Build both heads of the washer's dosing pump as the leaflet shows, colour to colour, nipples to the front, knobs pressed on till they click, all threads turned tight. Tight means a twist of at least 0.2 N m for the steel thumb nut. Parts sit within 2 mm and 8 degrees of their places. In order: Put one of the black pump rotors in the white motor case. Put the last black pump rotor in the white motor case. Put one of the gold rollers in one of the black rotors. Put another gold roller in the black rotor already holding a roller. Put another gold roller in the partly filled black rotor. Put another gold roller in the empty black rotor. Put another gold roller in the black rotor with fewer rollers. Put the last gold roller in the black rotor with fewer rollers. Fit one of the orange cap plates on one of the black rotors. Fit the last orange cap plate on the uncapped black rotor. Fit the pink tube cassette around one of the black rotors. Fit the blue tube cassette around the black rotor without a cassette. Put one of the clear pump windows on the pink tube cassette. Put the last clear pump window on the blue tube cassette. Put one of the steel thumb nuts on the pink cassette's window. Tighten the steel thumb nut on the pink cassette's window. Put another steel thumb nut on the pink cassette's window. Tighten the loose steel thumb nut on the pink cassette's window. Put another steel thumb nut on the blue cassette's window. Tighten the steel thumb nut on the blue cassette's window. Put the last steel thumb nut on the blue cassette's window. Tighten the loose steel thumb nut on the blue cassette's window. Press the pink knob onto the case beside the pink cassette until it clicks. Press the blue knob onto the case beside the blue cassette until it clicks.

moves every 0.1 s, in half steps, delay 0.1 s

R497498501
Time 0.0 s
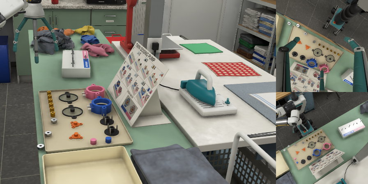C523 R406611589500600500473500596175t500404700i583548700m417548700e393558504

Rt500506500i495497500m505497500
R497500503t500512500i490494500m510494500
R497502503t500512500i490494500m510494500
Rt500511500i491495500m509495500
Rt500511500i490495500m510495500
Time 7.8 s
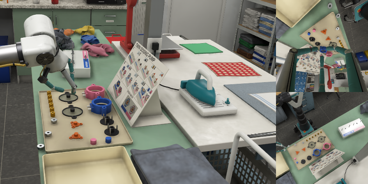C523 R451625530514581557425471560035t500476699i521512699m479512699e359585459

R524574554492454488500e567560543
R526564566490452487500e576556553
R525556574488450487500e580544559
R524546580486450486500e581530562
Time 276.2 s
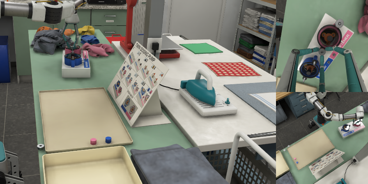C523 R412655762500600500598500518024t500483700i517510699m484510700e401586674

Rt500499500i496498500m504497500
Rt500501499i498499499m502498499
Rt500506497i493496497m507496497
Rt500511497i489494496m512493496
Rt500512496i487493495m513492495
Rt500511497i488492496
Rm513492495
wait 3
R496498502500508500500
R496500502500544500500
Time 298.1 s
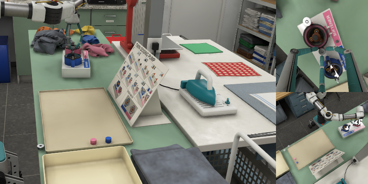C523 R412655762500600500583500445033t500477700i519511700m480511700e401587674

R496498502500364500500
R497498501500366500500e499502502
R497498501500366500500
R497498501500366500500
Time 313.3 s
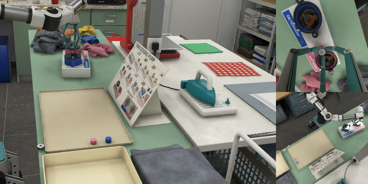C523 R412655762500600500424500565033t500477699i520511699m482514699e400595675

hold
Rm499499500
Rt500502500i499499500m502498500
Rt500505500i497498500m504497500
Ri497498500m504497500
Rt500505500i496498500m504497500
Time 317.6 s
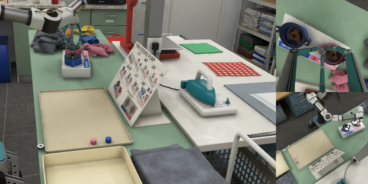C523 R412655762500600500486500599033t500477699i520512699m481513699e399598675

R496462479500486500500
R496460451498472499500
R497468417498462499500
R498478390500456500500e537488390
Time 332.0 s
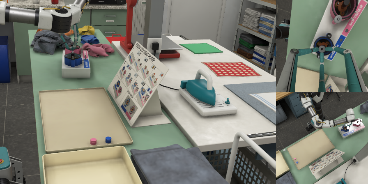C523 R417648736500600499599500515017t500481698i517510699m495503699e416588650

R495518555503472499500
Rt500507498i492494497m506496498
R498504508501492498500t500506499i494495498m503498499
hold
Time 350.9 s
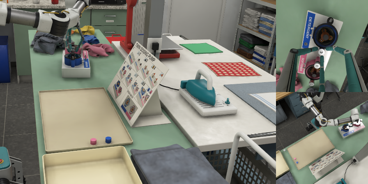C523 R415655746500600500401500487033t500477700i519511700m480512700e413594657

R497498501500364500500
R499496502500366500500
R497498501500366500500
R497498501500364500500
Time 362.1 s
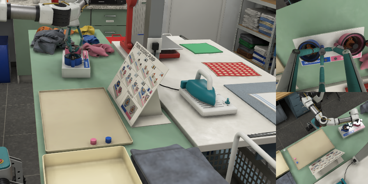C523 R415655745500600500551499586021t500484699i515508699m485509699e415585656

R497498501500606500500
R497498501500628500500
R497498501500634500500
R497498501500636500500
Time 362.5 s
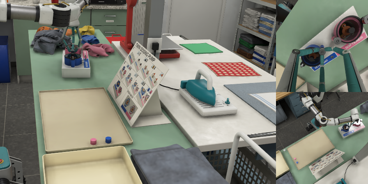C523 R415655746500600500593500536021t500484699i515508699m486509699e415586656

R497498501500638500500
R497498501500638500500
R497498501500638500500
R497498501500636500500e497516501
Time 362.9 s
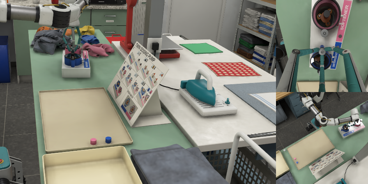C523 R415655746500600500591500458021t500484699i515508699m486509699e414587657

R497498501500636500500i485494495m511492496
R498498499500638500500
R497498498498638499500
R497498498498638499500
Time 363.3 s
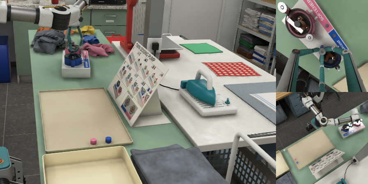C523 R415655746500600500533500406021t500483699i515508699m485508699e414590657

R496498500500636500500
R496498500500636500500
R497498498500636500500i485494495m512494496
R496498500500638500500
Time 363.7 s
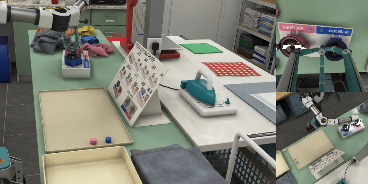C523 R415655746500600500455500411021t500483699i515508699m485508699e414591657

R496498500500638500500e495520504
R496498500499638502500
R496498500499636502500
R494498499499636502500
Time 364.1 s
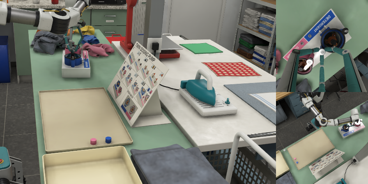C523 R415655746499600500404499470021t500483699i515508699m485508699e413594657

R494498499498636499500
R494498499498638499500
R493498500498638499500
R495498501500638500500m514494495
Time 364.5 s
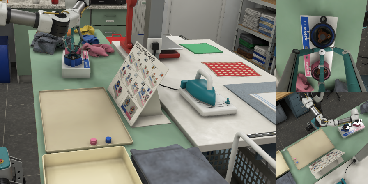C523 R415655746500600500412500548021t500483699i514508699m485508699e412597657

R495498501500636500500e492524505
R495498501500636500500
R495498501500612500500
R495498501500570500500
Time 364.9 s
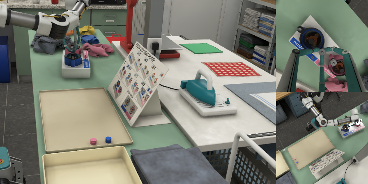C523 R415655745500600500471500596021t500484699i514508699m485509699e411600658

hold
R495498501500508500500
hold
hold
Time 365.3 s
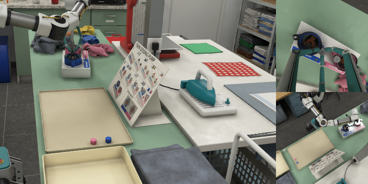C523 R415655745500600500484500599021t500484699i514508699m485509699e411601658

R496498502500492500500t500507498i490495497m510494496
R496498502500478500500t500502499i497498499m504498499
R496498502500442500500t500499500i501500500m500501500
R497498501500404500500t500499500i501501500m499501500
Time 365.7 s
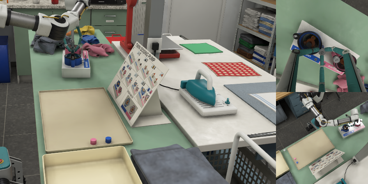C523 R415655746500600500473500596023t500482699i515509699m483508700e411600658

R497498501500378500500t500499500i502501500m499502500
R497498501500368500500t500498500i502501500m499502500
R497496501500366500500t500496500i503502500m498502500
R497498501500364500500
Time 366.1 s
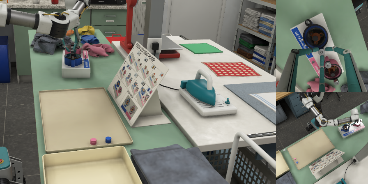C523 R415655746499600500415499553029t500479699i517510700m481511700e412597658

R497498501500364500500i502501500
R498498499500364500500
R498498499500366500500i501500500
R499498502501366498500
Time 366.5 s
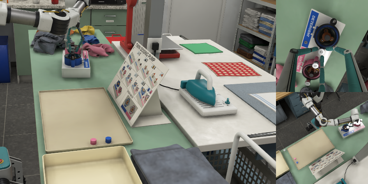C523 R415655745499600500403499476032t500477699i519511700m481512700e413594657

R497498501500364500500
R497498501500364500500
R497498501500364500500e501494498
R497498501502364501500
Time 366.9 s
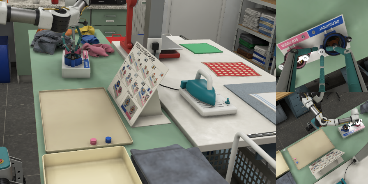C523 R415655745500600499449499414032t500477699i520511700m481512700e414591657

R497498501502364501500
R497498501500364500500
R497496501500366500500
R495498501500364500500
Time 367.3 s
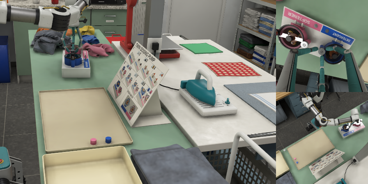C523 R415655745500600499525499403032t500477699i520511700m481512700e414590657

R496498502500364500500
R497498501500364500500
R497498501500366500500
R497498501500366500500
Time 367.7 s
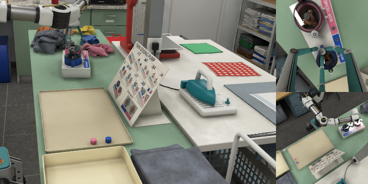C523 R415655746500600499587500450032t500477699i520511700m481512700e414587657

R497498501500364500500
R497498501500364500500
R497496501500364500500
R497498501500364500500
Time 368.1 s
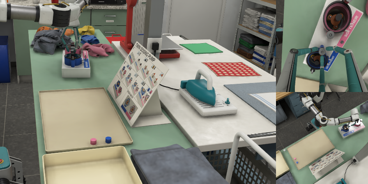C523 R415655746501600500596499527032t500477699i520511700m481512700e415586657

R497498501500364500500
R497498501500372500500
R497498501500410500500
R497498501500452500500
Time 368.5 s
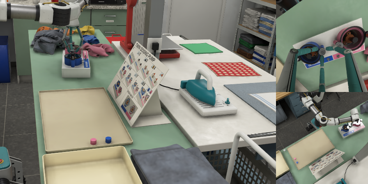C523 R415655746501600500554499584032t500477699i520511700m481512700e415584656

hold
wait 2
Rt500502500i497499500m502498500
Rt500505500i495497500m504497500
Rm504497500
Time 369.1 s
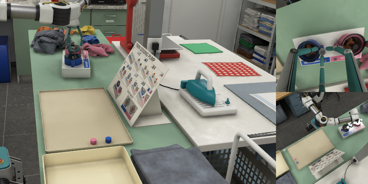C523 R415655746500600500548499588029t500479699i518511700m482511700e415584656

Rt500505500i496497500m505497500
Rt500505500i499500500m501500500
Rt500503499i495497498m505497498
Rt500508497i487493495m513493495
Rt500513495i481489492m520488492
R497498501500506500500t500512496i483490494m517490494
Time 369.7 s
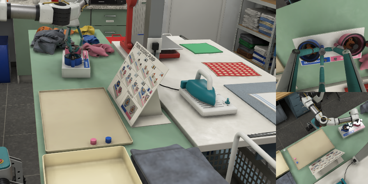C523 R415655746500600500548499588021t500484699i514508699m485508699e415584656

R497498501500544500500t500509497i487492495m514493495e498514503
R497498501500586500500
R497498501500618500500i486493495
R497498501500630500500m513492495
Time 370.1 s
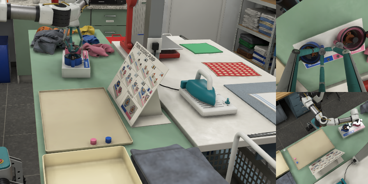C523 R415655746500600500577500563021t500484699i515508699m486509699e415586656

R496498500500634500500
R497498501500636500500
R497498501500636500500
R497498501500636500500
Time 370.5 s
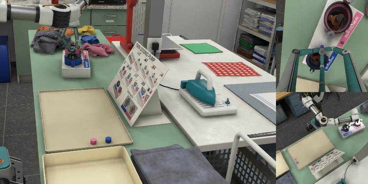C523 R415655746500600500599500490021t500484699i515508699m486509699e414587657

R497498501500636500500
R497498501500636500500
R497498501498636499500i484494495m512492496
R497496501498634499500
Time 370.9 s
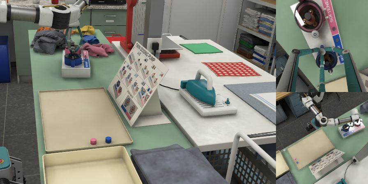C523 R415656746500600500562500422021t500483699i515508699m486508699e414589657

R496496500500634500500
R497498498500634500500
R497498498500636500500e497518501
R496498500500636500500t500511496i483493494m514492495
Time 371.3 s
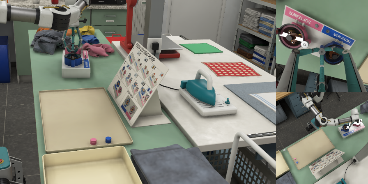C523 R415656746500600500489500401021t500483699i515508699m485508699e414590657

R496498500500636500500t500514495i482492493m516492493
R496496500498636499500t500515495i480491492m518491493
R496496500498636499500
R496496500500636500500
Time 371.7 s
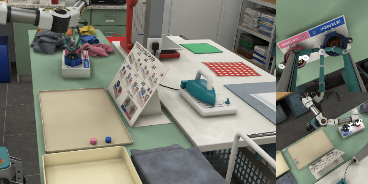C523 R415656746500600500421500439020t500483699i514508699m485508699e413593657

R496496500500634500500
R496496500500634500500
R496496500500634500500e493522508
R496496500500636500500
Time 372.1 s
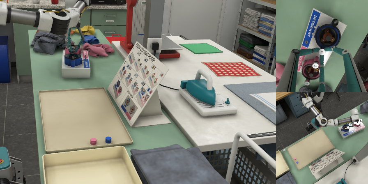C523 R415656746500600500401500513020t500483699i514508699m485508699e413595657

R496498500500636500500
R496496500500636500500
R496496500500636500500
R495496501500628500500t500511497i481497494m513486494
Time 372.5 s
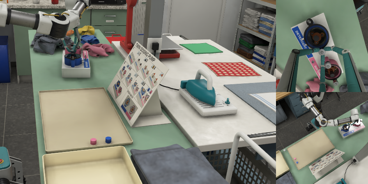C523 R415656745500600501439500580019t500485698i515503699m488513699e412599657

R495496501500592500500t500508498i483503496m508484495
Rt500509497i481504495m508481494
Rt501511497i479504495m509479494
R499496502500504500500t501512496i477504494m511477493
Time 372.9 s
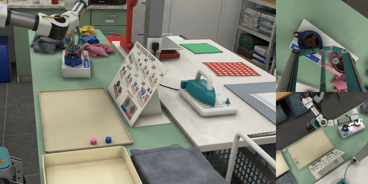C523 R415656745500600501475500597019t500484698i515503699m488513699e411600658

Rt501513496i476504493m512477492
Rt501513496i476505493m512476492
R499498502500496500500t500507498i489500497m507490497
R499498502500490500500t500499500i500499500m500501500
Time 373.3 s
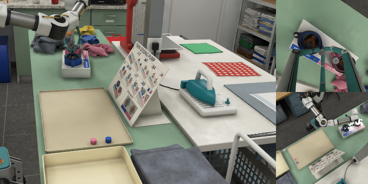C523 R415656745500600500475499597019t500484698i514503699m487512699e411600658

R499498502500466500500i501500500m499501500
R499498502500436500500t500499500i501501500
R497498501500408500500t500498500i501502500m498500500
R497498501500394500500t500498500i502502500m498501500
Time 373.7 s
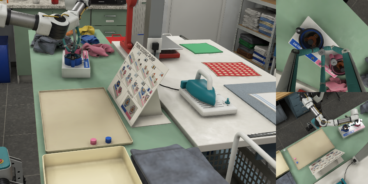C523 R415656746500600500447499585025t500481699i517504699m485513700e412599658

R497496501500408500500t500497500i502502500m497502500
R498498499500442500500t500497500
Rt500499500i502503500m498500500
Ri502504500m499498500
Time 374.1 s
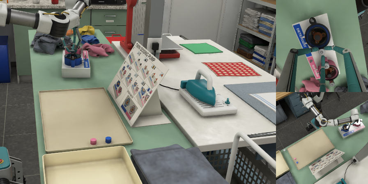C523 R415656745499600500417499556031t500478699i519507699m482515700e412597657

R497498501t500500501i501504500m499497500
Rm499498500
Rt500501500i496500500m502497500
Rt500506500i495499500m504496500
Ri495498500m504496500
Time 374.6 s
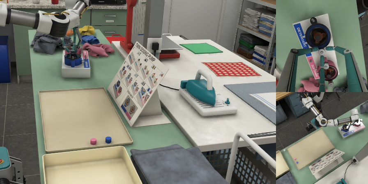C523 R415656745499600500417499556029t500479699i518510699m482511700e412597657

Rt500505500i496498500m505497500
Rt500500499i496497500m500499499
Rt500505498i495497498m507496497
Rt500516495i483490493m519488492
Rt500521493i477487490m525485490
R497498501501502498500
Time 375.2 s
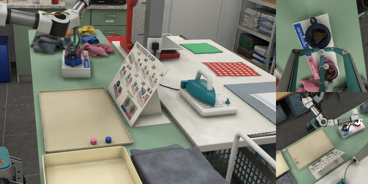C523 R415656745499600500417499556020t500484699i513508699m485510699e412597657

R497498501501512498500
R497498501500526500500i478486490m522484490
R497496501500536500500
R497496501498542499500t500520493i476486489m523482489
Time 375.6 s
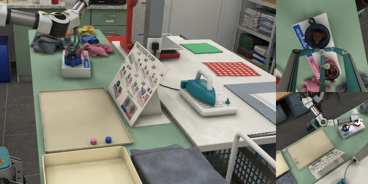C523 R415656746499600501424499565020t500484699i514507699m487511699e412597657

R496496500498542499500t500522492i472485487m525479488
R496498500500542500500t500525491i468485485m526476486
R496498500500542500500t500526490i466485484m526474485
R494496499500542500500i465487484m524473486
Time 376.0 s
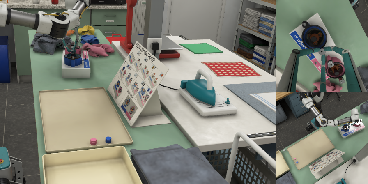C523 R415656746500600501442499582020t500484699i516505699m489513699e412598657

R494496499500542500500m523472486
R494496499500542500500i464488484m523471485
R496496500500544500500
R496496500500542500500i464489484m522468485
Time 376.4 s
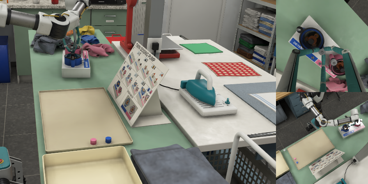C523 R415656745500600500463499593018t500484699i513504698m489514699e412599657

R500496500500530500500i467492485m523466484
hold
Ri467496486m522464484
Rm521462483
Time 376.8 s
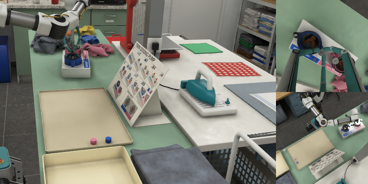C523 R414656746499600501475499597018t500484699i512502698m489514699e412600657

Rt501526489i467497486m521461483
Ri467498486m520460483
Rt500514495i484497494m513481493
Rt500500501i500499500m501500500
Rt500499500i501501500m499500500
Rt500498500i500501500m498500500
Rt500498500i500501500m498499500
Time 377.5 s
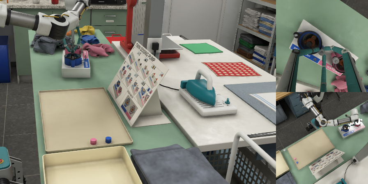C523 R415656745499600501476499597023t500483699i516503699m487517699e412600657

Rt500497500i500501499m498500500
Rt500494501i506507500m493500500
Rt500495500i506509500m493498500
Ri505508501m495497500
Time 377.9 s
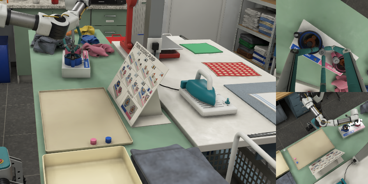C523 R415655745500600501476499597034t500477699i521510699m481515700e412600657

R496498502t500499500i501503500
R497488501t500499500m499499500
R497472498498498499500
R498462480500492500500
